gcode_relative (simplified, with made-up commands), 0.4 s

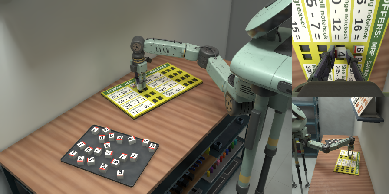R 833 -34 64, 0 0 -100, 99 -17 0, 30. Base. Camera -209 1060 1025, 55 -61 -57, -75 -65 -4

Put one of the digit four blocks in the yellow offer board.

G91 G1 X-0.1 Y0.6 Z-2.5 A0.0 B0.0 C0.0 S24.7
